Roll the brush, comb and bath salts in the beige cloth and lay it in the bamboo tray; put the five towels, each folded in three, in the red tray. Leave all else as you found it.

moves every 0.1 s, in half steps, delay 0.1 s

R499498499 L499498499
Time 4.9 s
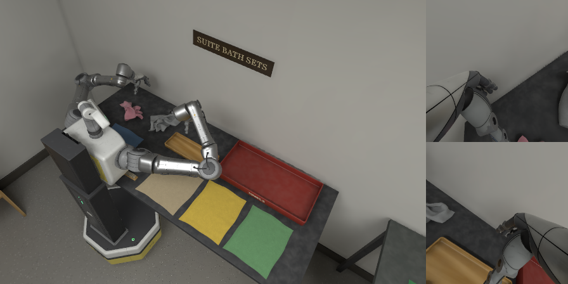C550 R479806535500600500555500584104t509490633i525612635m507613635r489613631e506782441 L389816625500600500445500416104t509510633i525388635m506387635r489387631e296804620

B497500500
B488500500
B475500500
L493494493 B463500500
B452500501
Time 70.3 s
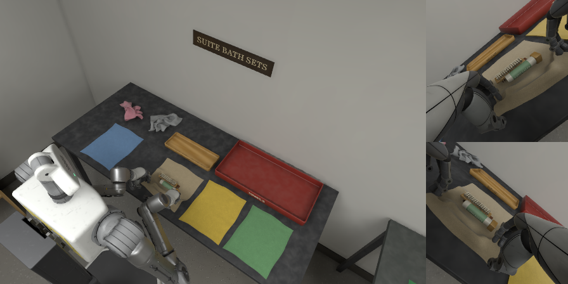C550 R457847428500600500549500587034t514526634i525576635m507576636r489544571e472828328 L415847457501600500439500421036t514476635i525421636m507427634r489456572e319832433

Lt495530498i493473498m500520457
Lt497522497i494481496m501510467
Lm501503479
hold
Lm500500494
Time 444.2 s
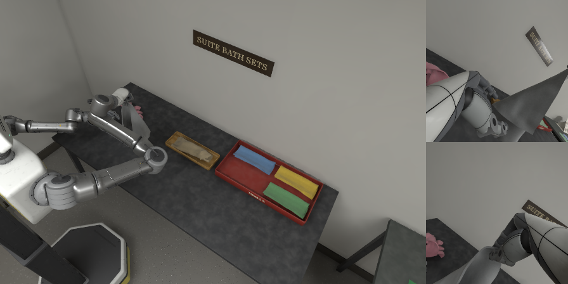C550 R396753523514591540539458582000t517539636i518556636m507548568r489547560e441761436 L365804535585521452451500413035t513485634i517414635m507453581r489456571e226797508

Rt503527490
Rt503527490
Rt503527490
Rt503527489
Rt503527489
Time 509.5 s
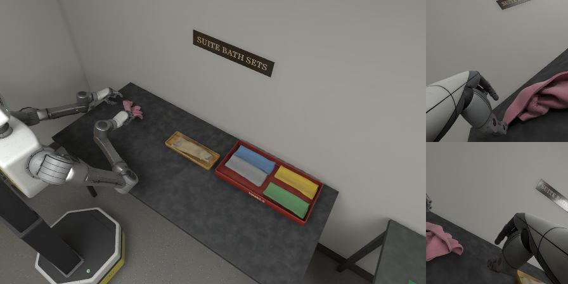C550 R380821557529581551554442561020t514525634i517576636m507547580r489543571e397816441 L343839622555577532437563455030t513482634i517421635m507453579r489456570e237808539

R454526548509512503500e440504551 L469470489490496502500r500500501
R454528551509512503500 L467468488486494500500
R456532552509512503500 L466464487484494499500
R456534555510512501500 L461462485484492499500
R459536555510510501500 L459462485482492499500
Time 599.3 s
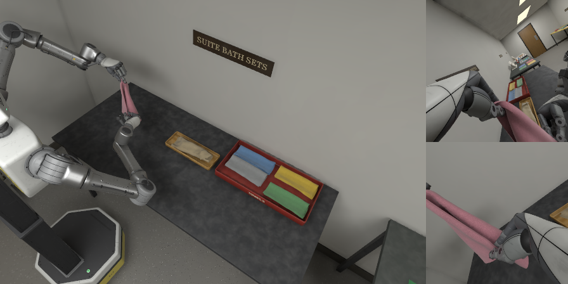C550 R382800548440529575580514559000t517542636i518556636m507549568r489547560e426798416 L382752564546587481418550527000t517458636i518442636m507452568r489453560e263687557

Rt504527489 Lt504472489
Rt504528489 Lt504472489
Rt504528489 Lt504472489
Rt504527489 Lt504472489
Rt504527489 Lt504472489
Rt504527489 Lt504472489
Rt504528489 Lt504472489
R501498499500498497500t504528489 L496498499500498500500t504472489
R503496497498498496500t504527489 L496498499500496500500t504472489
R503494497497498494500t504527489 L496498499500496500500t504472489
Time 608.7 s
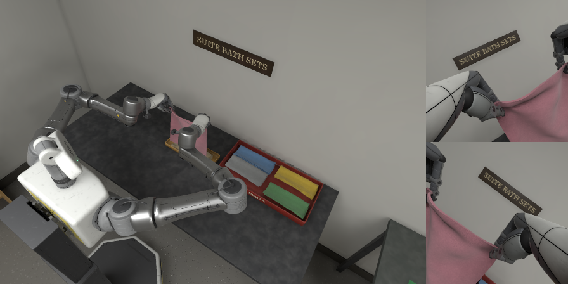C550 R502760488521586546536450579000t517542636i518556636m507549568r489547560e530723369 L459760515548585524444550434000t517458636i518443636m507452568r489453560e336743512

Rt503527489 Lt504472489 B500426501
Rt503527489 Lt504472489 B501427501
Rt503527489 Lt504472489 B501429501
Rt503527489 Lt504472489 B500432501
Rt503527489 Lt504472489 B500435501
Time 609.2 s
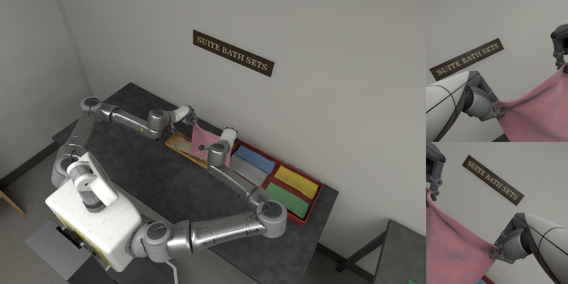C550 R531760469521586546536450579000t517542636i518556636m507549568r489547560e556723353 L488760497548585524444550434000t517458636i518443636m507452568r489453560e361743495

Rt503527489 Lt504472489 B500438501
Rt503527489 Lt504472489 B500442501
Rt503527489 Lt504472489 B500447500
Rt503527489 Lt504472489 B501452500
Rt503527489 Lt504472489 B500457501
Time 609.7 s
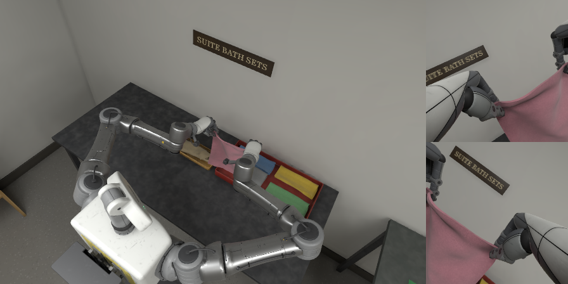C550 R556760452521586546536450579000t517542636i518556636m507549568r489547560e582723335 L513760480547585524444550434000t517458636i518443636m507452568r489453560e387743478

Rt503527489 Lt504472489 B500461501
Rt503527489 Lt504472489 B500467500
Rt503527489 Lt504472489 B500473500
Rt503527489 Lt504472489 B500480501
Rt503527489 Lt504472489 B500486501
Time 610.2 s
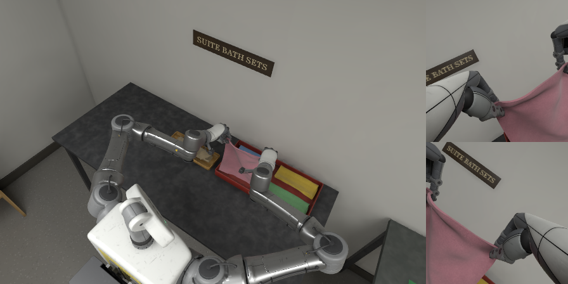C550 R571760443521586546535450579000t517542636i518556636m507549568r489547560e598723325 L528760470547585524444550434000t517458636i518443636m507452568r489453560e403743467

Rt503527489 Lt504472489 B500492500
Rt503527489 Lt504472489
Rt503527489 Lt504472489
Rt503527489 Lt504472489
Rt503527489 Lt504472489
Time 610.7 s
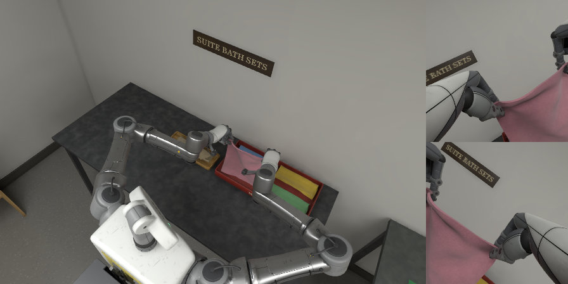C550 R573760442521586546535450579000t517542636i518556636m507549568r489547560e602723323 L530760469548585524444550434000t517458636i518443636m507452568r489453560e406743465

Rt503527489 Lt504472489
Rt503527489 Lt504472489
Rt503527489 Lt504472489
Rt503527489 Lt504472489
Rt503527489 Lt504472489
Rt503527489 Lt504472489
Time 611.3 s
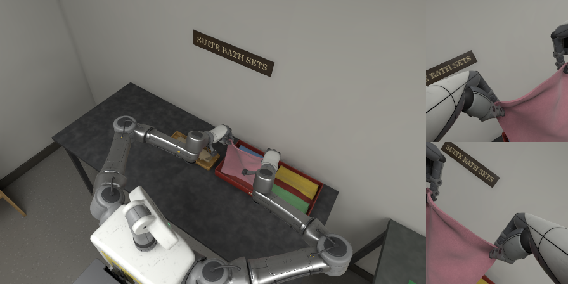C550 R573760442521586546535450579000t517542636i518556636m507549568r489547560e602723323 L530760469548585524444550434000t517458636i518443636m507452568r489453560e406743465

Rt503527489 Lt504472489
Rt503527489 Lt504472489
Rt503527489 Lt504472489
Rt503527489 Lt504472489
Rt503527489 Lt504472489
R499498501t503527489 L499498501t504472489
R500498506t503527489 L499498507t504472489
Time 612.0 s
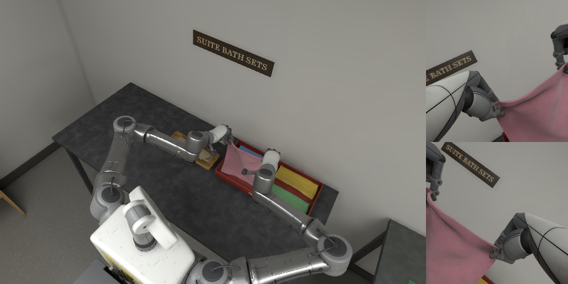C550 R573760442521586546535450579000t517542636i518556636m507549568r489547560e602723323 L530760469548585524444550434000t517458636i518443636m507452568r489453560e406743465

R500498511t503527489 L499498513t504472489
R500498514t503527489 L499498516t504472489
R502498518t503527489 L499498521t504472489
R502498524t503527489 L499500527t504472489
R503498528t503527489 L502502532t504472489
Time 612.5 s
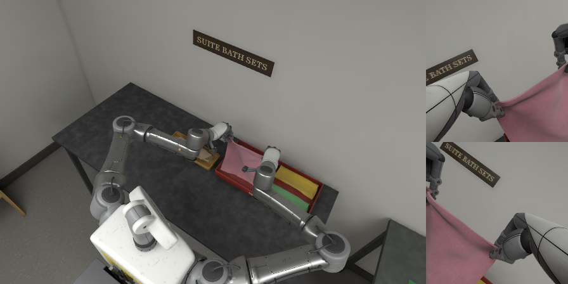C550 R574760447521586546535450579000t517542636i518556636m507549568r489547560e601724327 L530760475547585524444550434000t517458636i518443636m507452568r489453560e405743465

R505498535500502500500t503527489 L504502540500502500500t504472489
R508500538t503527489 L505502541t504472489
R509500539t503527489e491504536 L505504544t504472489e501500501
R511500538t503527489e489504534 L508506544t504472489e506502500
R512500539t503527489e489506534 L509506542501500499500t504472489e508504500
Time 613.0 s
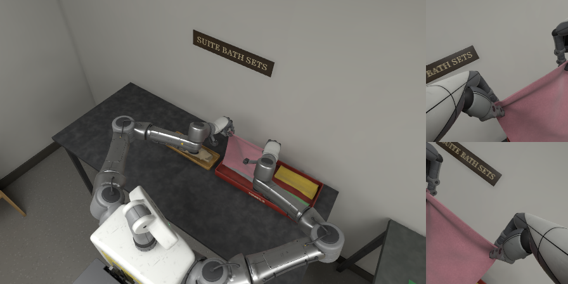C550 R576760456521587545536450579000t517542636i518556636m507549568r489547560e599724333 L532761485547585523443549434000t517458636i518443636m507452568r489453560e405743465

R514500538501502499500t503527489 L512508539t504472489
R516500535t503527489 L514508538t504472489
R518502534t503527489 L516508538t504472489
R521504533t503527489 L519508535500502500500t504472489
R522504535t503527489 L522510535t504472489
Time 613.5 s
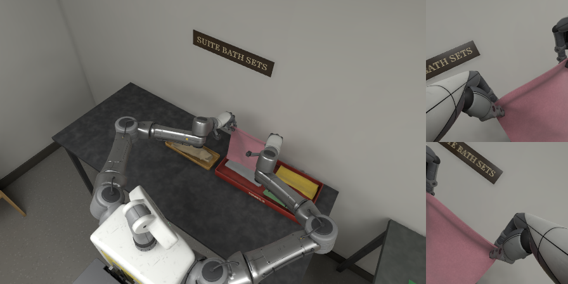C550 R580761466522587545537450579000t517542636i518556636m507549568r489547560e597726341 L536764496548585523443550435000t517458636i518443636m507452568r489453560e408744465

R525506535t503527489e488512530 L525512535501500499500t504472489
R525510535t503527489e487512531 L523514536t504472489
R525514535t503527489e487516531 L523516536t504472489
R522516532t503527489e485518533 L521518533t504472489
R521520531t503527489 L521520531t504472489
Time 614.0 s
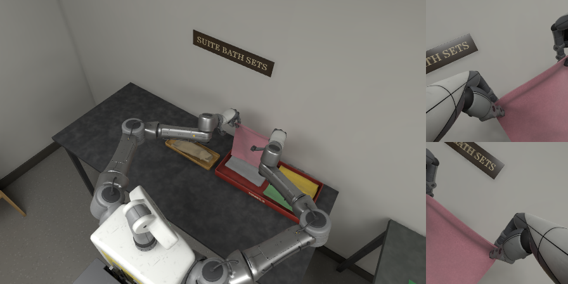C550 R587765477522587545537450579000t517542636i518556636m507549568r489547560e594728347 L542768506548585523442550435000t517458636i518443636m507452568r489453560e415747464

R518520525t503527489 L518522525t504472489
R513520518t503527489 L513522518t504472489
R509520511t503527489 L507522513t504472489
R504520507t503527489 L504520507t504472489e520512497
R502518504t503527489 L502518504t504472489
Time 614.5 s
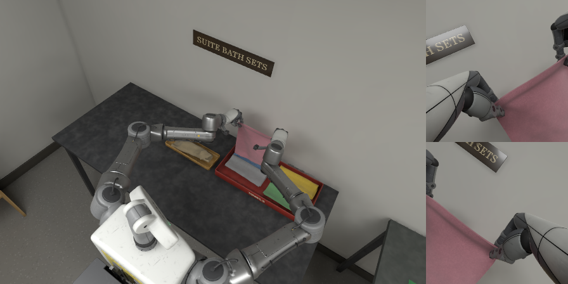C550 R591771483522587545537450579000t517542636i518556636m507549568r489547560e592734353 L547775512548585523443550435000t517458636i518443636m507452568r489453560e421751463

R502516504t503527489 L502516504t504472489
R501514501t503527489 L501514501t504472489
R501510501t503527489 L500510500t504472489
R500504500t503527489 L499506499t504472489
R497500497t503527489 Lt504472489
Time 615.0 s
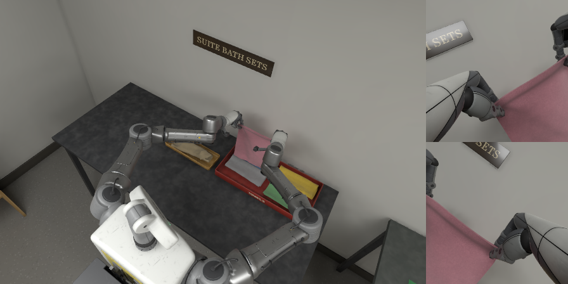C550 R592775484522587545537450578000t517542636i518556636m507549568r489547560e591737354 L547779513548585523443550435000t517458636i518443636m507452568r489453560e422753463

Rt503527489 Lt504472489
Rt503527489 Lt504472489
Rt503527489 Lt504472489
Rt503527489 Lt504472489
Rt503527489 Lt504472489
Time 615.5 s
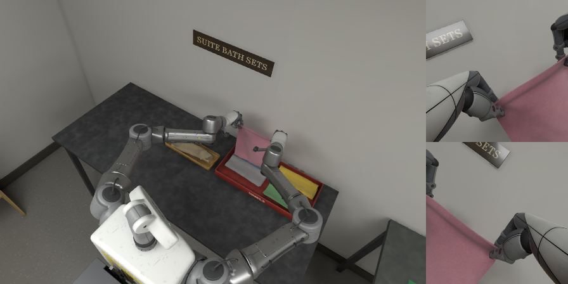C550 R592775484522586545537450578000t517542636i518556636m507549568r489547560e591737354 L547779513548585523443550435000t517458636i518443636m507452568r489453560e422753463

Rt503527489 Lt504472489
Rt503527489 Lt504472489
Rt503527489 Lt504472489
Rt503527489 Lt504472489
Rt503527489 Lt504472489
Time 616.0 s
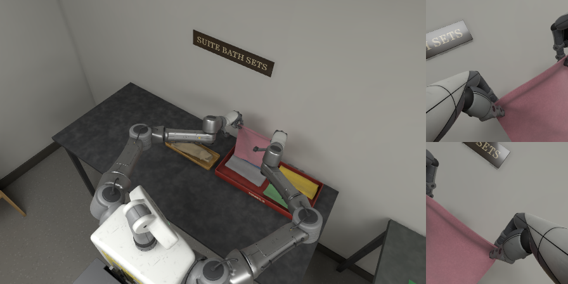C550 R592775484522586545537450578000t517542636i518556636m507549568r489547560e591737354 L547779513548585523443550435000t517458636i518443636m507452568r489453560e422753463

Rt503527489 Lt504472489
Rt503527489 Lt504472489
Rt503527489 Lt504472489
Rt503527489 Lt504472489
Rt503527489 Lt504472489
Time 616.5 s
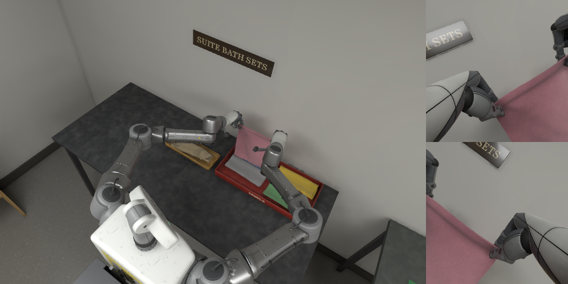C550 R592775484522586545537450578000t517542636i518556636m507549568r489547560e591737354 L547779513548585523443550435000t517458636i518443636m507452568r489453560e422753463

Rt503527489 Lt504472489
Rt503527489 Lt504472489
Rt503527489 Lt504472489
Rt503527489 Lt504472489
Rt503527489 Lt504472489
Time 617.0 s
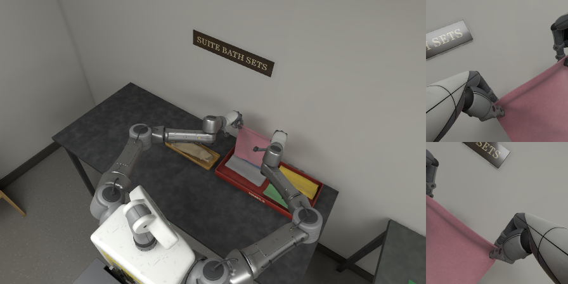C550 R592775484522586545537450578000t517542636i518556636m507549568r489547560e591737354 L547779513548585523443550435000t517458636i518443636m507452568r489453560e422753463

Rt503527489 Lt504472489
Rt503527489 L497498500t504472489
R496498499t503527489 L496498502t504472489
R494498500t503527489 L496498502t504472489
R492498500t503527489 L494498503t504472489
R492498500t503527489 L494500503t504472489
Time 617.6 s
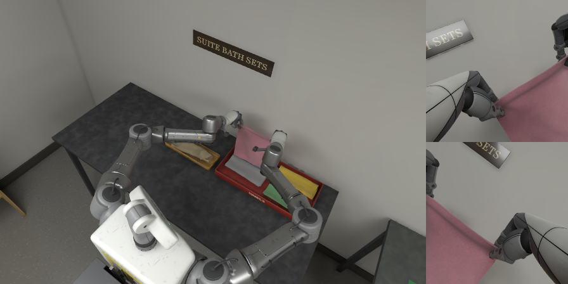C550 R591775484522586545537450578000t517542636i518556636m507549568r489547560e591737354 L547779514548585523443550435000t517458636i518443636m507452568r489453560e422753463

R492500500t503527489 L493500504t504472489
R492502500t503527489 L493500504t504472489
R490502499t503527489 L492500503t504472489
R491504497t503527489 L494504500t504472489
R494504497t503527489 L496504499t504472489
